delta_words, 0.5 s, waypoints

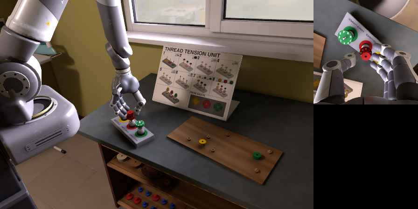R -166 541 866, 0 100 0, -96 0 29, 33, tips 0 -29 176, 30 27 178, 0 27 178, -30 26 178. Camera 1406, -5 51 86, 100 9 0

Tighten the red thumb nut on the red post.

R right 1 down 1 ccw 31 close 9t500504500i500495499m500496500r500495500
